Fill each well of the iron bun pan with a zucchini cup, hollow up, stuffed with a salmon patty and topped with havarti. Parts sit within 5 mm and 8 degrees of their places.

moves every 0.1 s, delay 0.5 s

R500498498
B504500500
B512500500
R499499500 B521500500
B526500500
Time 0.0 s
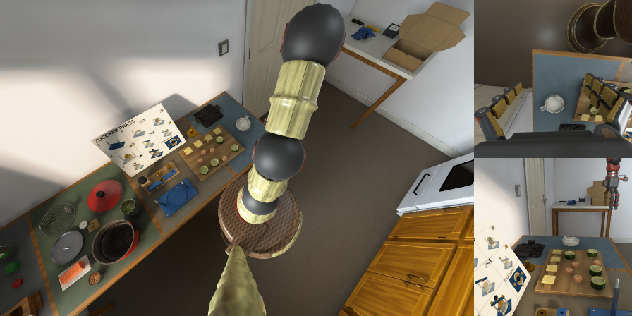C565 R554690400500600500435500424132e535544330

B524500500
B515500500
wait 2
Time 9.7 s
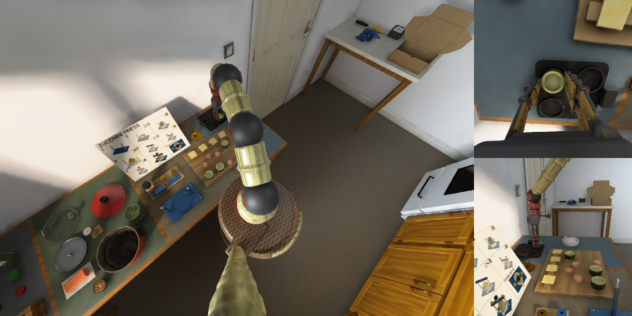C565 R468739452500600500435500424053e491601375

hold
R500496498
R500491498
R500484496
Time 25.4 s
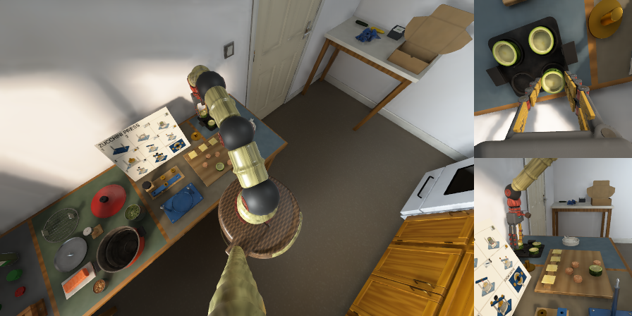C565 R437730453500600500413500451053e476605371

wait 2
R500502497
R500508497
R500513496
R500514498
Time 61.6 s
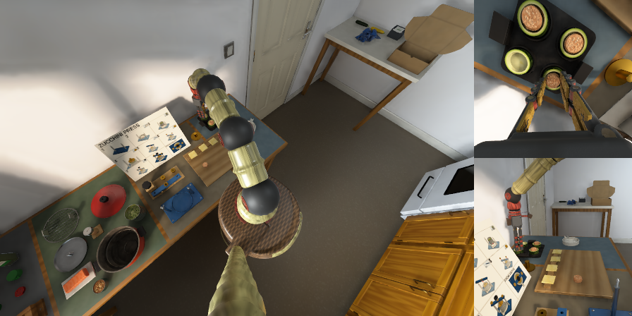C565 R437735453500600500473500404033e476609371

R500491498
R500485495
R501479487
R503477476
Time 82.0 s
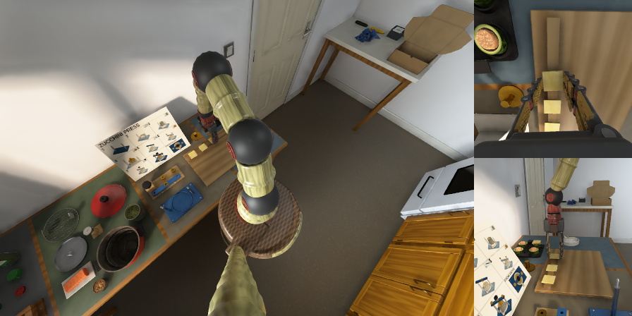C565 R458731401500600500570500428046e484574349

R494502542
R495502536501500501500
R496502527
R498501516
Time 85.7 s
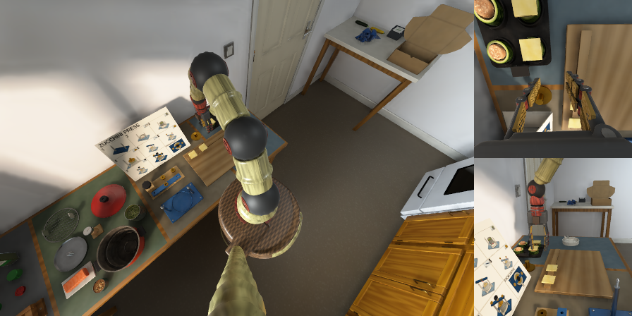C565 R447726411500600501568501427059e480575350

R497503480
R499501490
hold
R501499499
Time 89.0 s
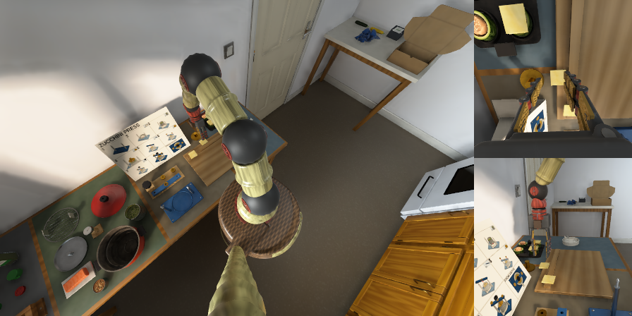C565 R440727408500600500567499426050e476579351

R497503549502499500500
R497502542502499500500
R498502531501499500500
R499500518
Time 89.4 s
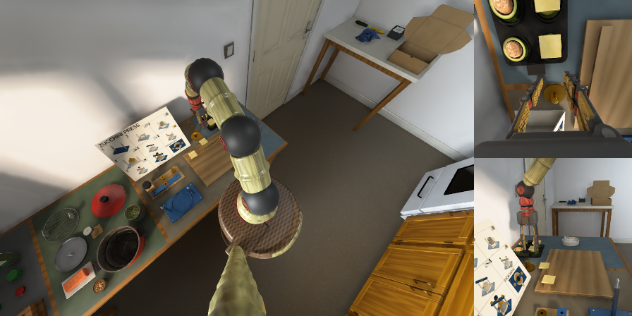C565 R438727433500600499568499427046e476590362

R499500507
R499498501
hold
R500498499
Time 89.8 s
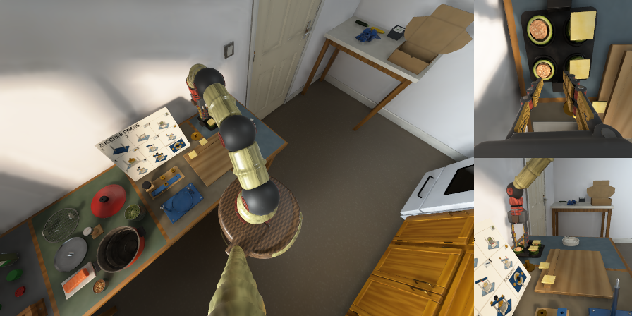C565 R437729449500600499569499428046e476604369

hold
hold
hold
hold
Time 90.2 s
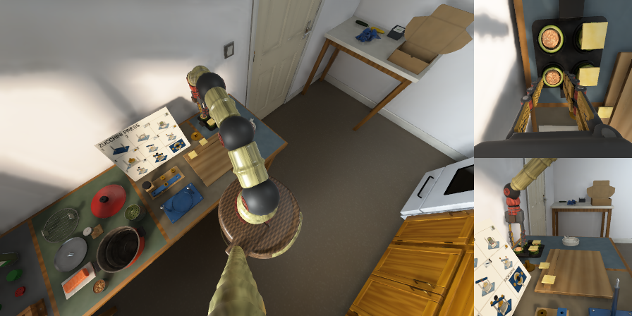C565 R437729453500600499569499428046e476606371

R500496498501500500513
R500493497
R501490496500502500500
R501489492500507500500
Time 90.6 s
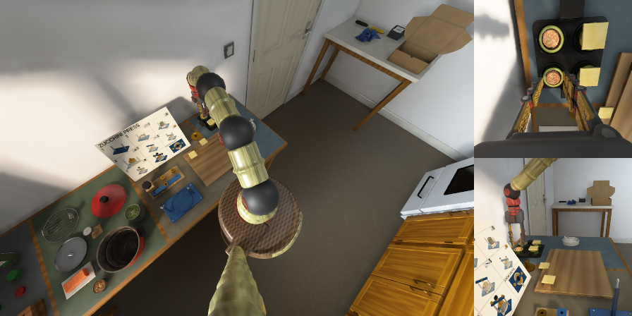C565 R437730453500600500569500428046e476606371

R501491488500512500500
R501493482500515500500
R502497478500517500500
R502498475500519500500
R502498474500519500500
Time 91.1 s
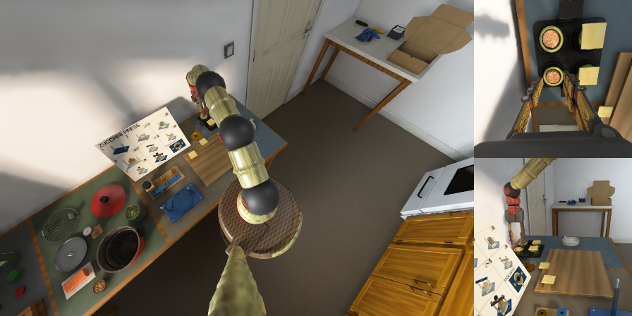C565 R437727452500600500568500426047e476603370

R502498474499519500500
R502498474499519500500
R502499474500519500500
R502498475500518500500
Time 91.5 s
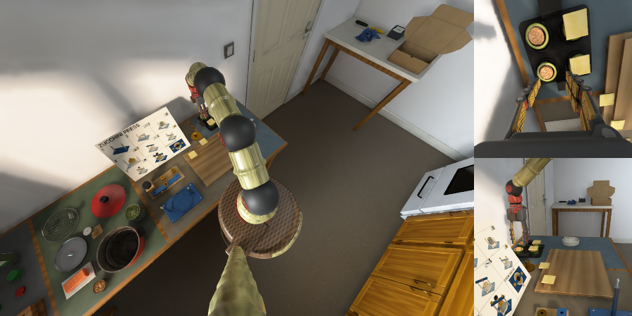C565 R437726445500600501550500413059e476596366

R503498474499518500500
R503498474499518500500
R502498474500519500500
R501498475500519500500
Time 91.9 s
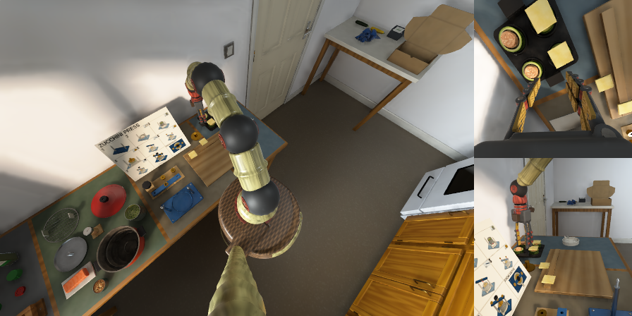C565 R438726435500600500524500403059e476589361

R502498474500518500500
R502498474499518500500
R502498474499519500500
R502499474499519500500
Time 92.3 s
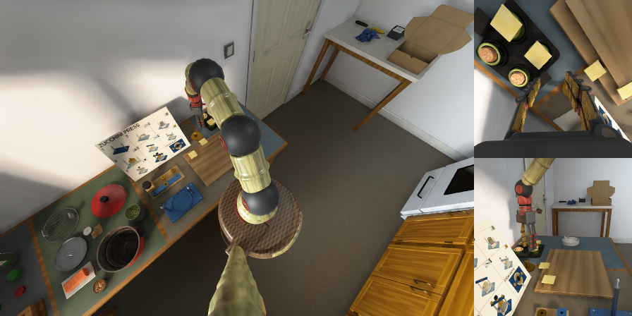C565 R439726424500600501494501400059e477584357

R502499475500518500500
R502501475500518500500
R502502475500518500500
R503504475499518500500
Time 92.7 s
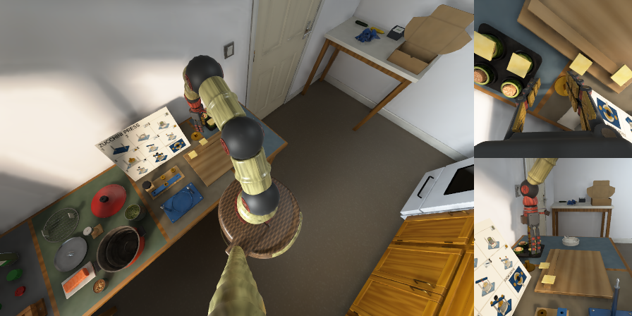C565 R440726415500600500471500404059e477579352

R502504479500518500500
R502504484500516500500
R501503490500510500500
R501501495499505500500
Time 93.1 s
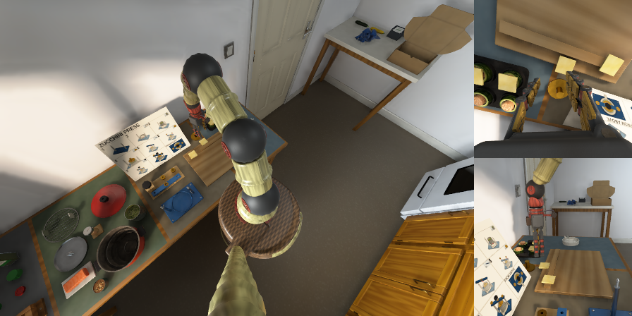C565 R440727404500600501444500417059e476576348

R500499498
hold
hold
hold
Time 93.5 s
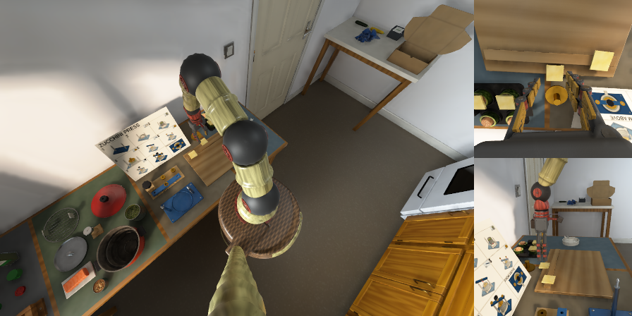C565 R441729398500600501428501431059e476575346

hold
R501501500
R500507500500501500500
R500513500
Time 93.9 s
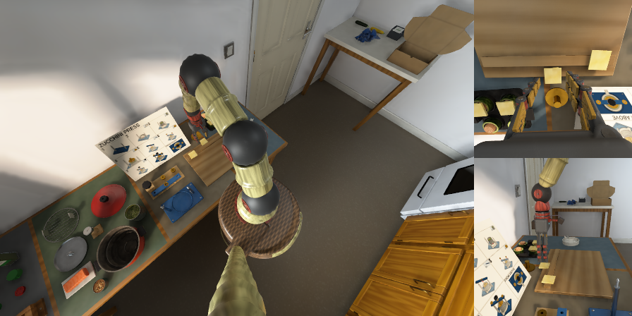C565 R441729397500600500426500432059e475575346

R500517500
R500516500
R500510499
R501505498
R501501499
hold
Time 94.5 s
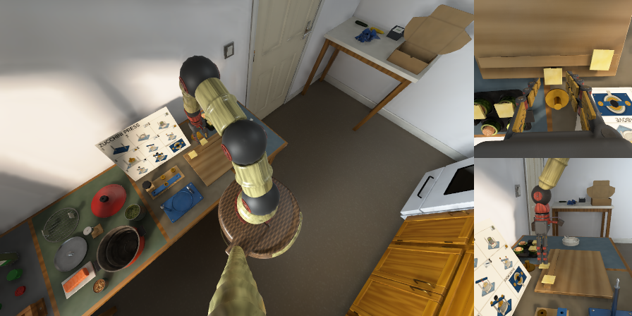C565 R441733398500600500426500433059e474579348

hold
hold
hold
R501499499
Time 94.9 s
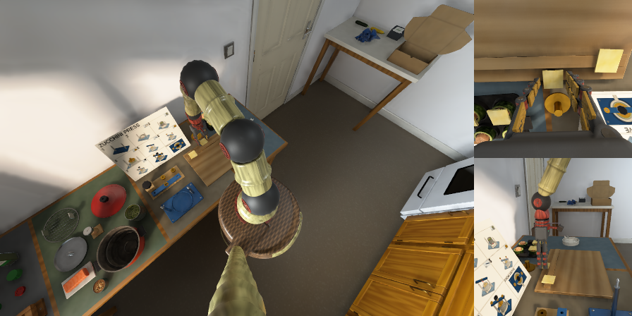C565 R441738398500600500426500433059e473581349

R501500498
R501501498
R500500499
R500500500
R500500499
R501501499
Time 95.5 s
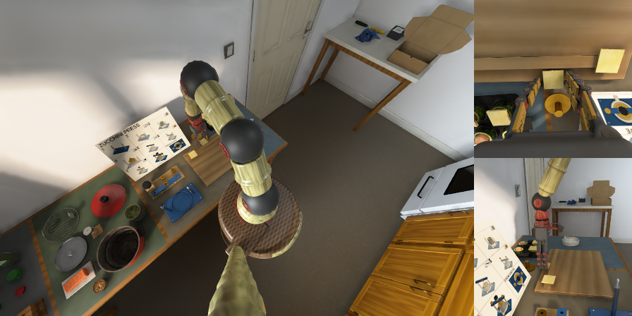C565 R441738398500600500426500433059e473581349

hold
R501500499
R500498499
hold
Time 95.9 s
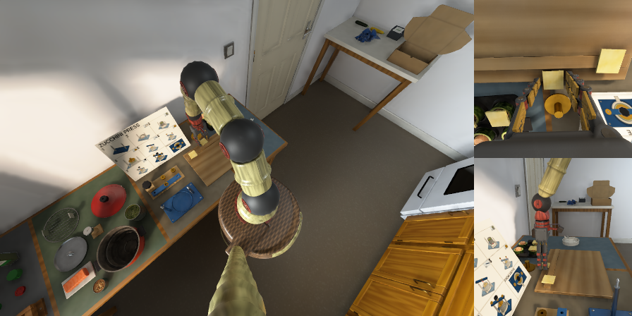C565 R441739398500600500426500433059e473582349

hold
hold
hold
hold
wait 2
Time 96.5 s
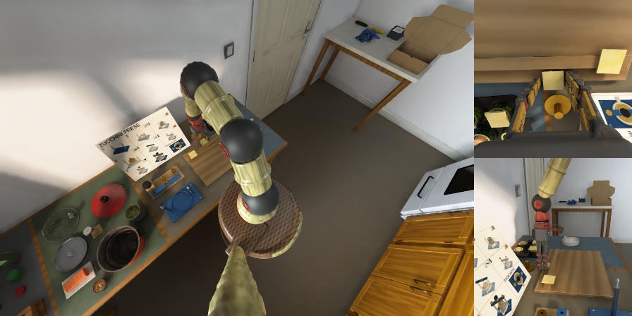C565 R441739398500600500426500433059e473582349

R501498499501501500484
hold
R501498498500500500500
hold
R500498499
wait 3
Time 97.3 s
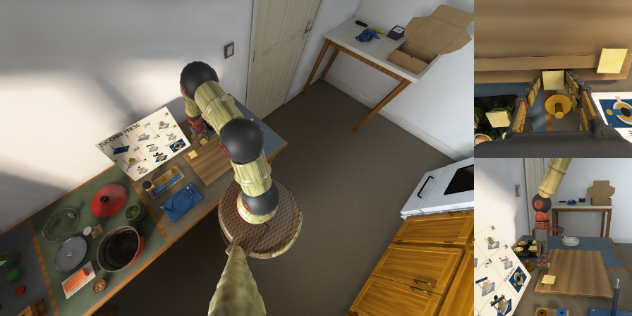C565 R441739398500600500426500433056e473582349

R501497499
R501491499
R501484501
R500475507
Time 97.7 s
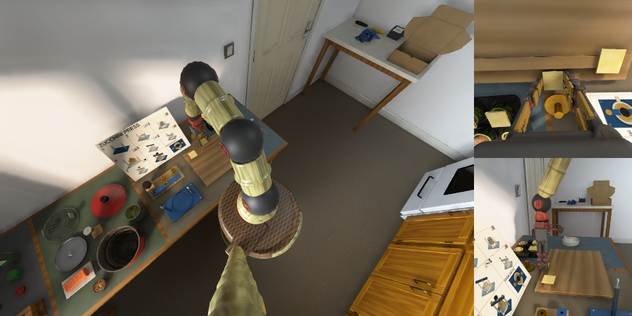C565 R441739398500600500426500433046e473582349

R499471516
R498473529
R498480540500499500500
R498489549
R498495554
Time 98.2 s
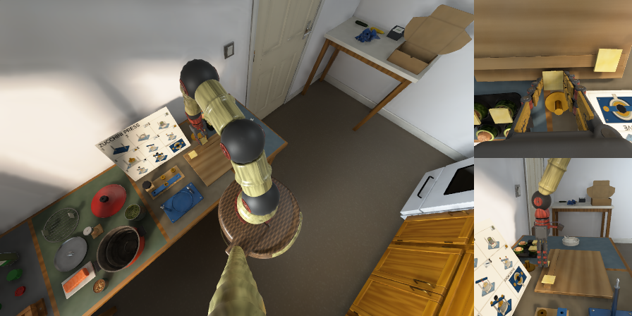C565 R441734399500600500426500433045e474578348

R497499555500499500500
R497500555
R497501553501499501500
R498501551
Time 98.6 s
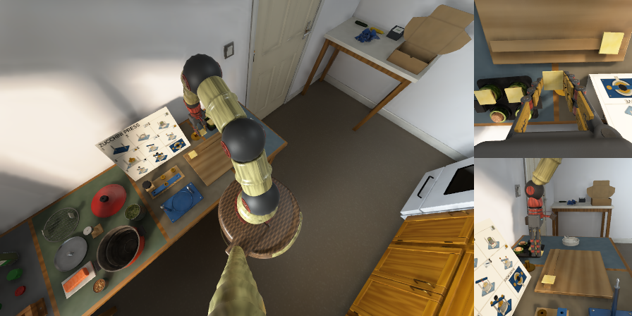C565 R439726415500600500426500433045e476579353

R498502543502499500500
R498502533502499500500
R499501519
R500499508
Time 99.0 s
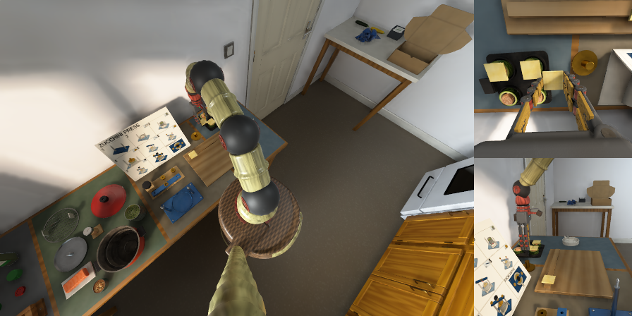C565 R438727437500600499427499432046e477592363

R500498501
hold
hold
hold
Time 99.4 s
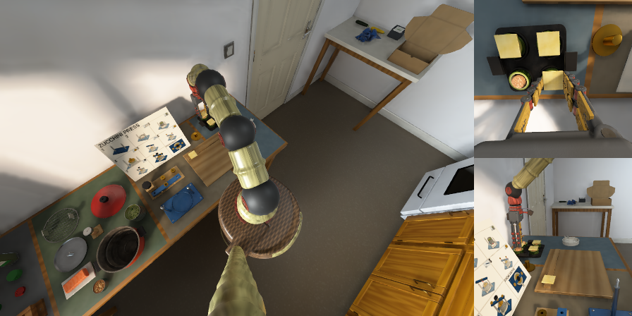C565 R437728452500600500428500431045e477604369

hold
hold
hold
R500499498
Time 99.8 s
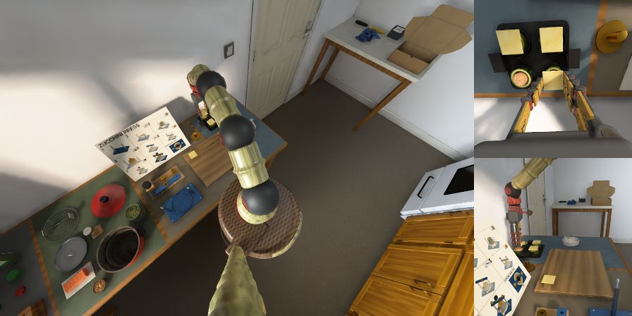C565 R437728453500600501428500431045e477604370

R499502499500499500500
R498506500
R498508500
R499508498
R500504498500500500500
R501501498500500500513
hold
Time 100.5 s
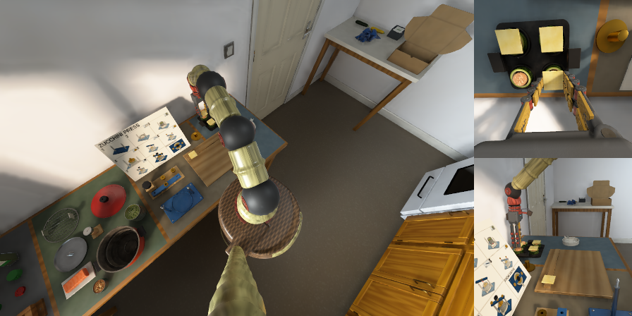C565 R437729453500600501428500430045e476606371

hold
hold
hold
hold
